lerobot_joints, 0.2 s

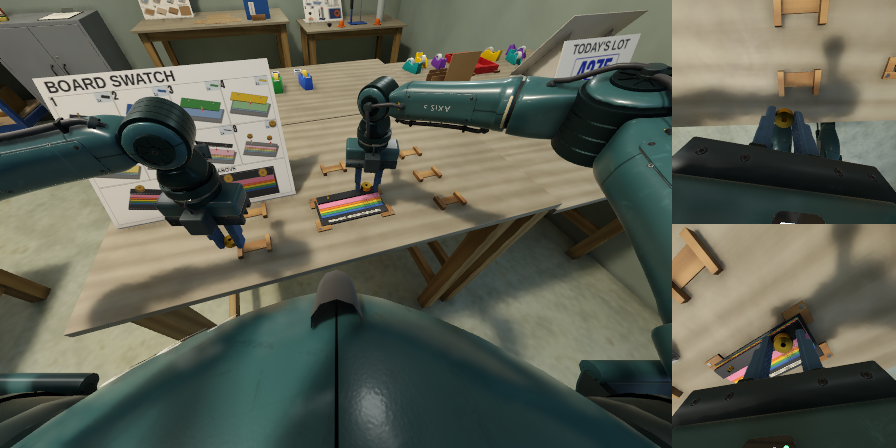R joints 96 18 -105 75 -81 79 -122, 534 -77 34, 0 0 -100, -5 -100 0, 34. L joints 86 57 -83 131 91 -94 75, 337 195 77, -1 0 -100, 2 -100 0, 24. Torso joints 378. Base. Head 0 52. Camera 105 0 419, 62 0 -78, 0 -100 0
{"right_j1.pos": 95.5, "right_j2.pos": 18.3, "right_j3.pos": -104.8, "right_j4.pos": 75.1, "right_j5.pos": -81.5, "right_j6.pos": 78.9, "right_j7.pos": -121.5, "right_grip.pos": 30, "left_j1.pos": 86.3, "left_j2.pos": 56.8, "left_j3.pos": -83.2, "left_j4.pos": 130.8, "left_j5.pos": 91.3, "left_j6.pos": -94.2, "left_j7.pos": 75.2, "left_grip.pos": 22, "t1.pos": 378.1, "forward.pos": 0.0, "left.pos": 0.0, "turn_left.pos": 0.0, "pan.pos": 0.1, "tilt.pos": 51.5}

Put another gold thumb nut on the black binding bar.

{"right_j1.pos": 94.6, "right_j2.pos": 18.6, "right_j3.pos": -103.2, "right_j4.pos": 75.5, "right_j5.pos": -82.8, "right_j6.pos": 79.8, "right_j7.pos": -148.6, "right_grip.pos": 30, "left_j1.pos": 86.3, "left_j2.pos": 56.8, "left_j3.pos": -83.2, "left_j4.pos": 130.8, "left_j5.pos": 91.4, "left_j6.pos": -94.2, "left_j7.pos": 75.2, "left_grip.pos": 14, "t1.pos": 378.0, "forward.pos": 0.0, "left.pos": -0.1, "turn_left.pos": 0.0, "pan.pos": 0.1, "tilt.pos": 51.5}
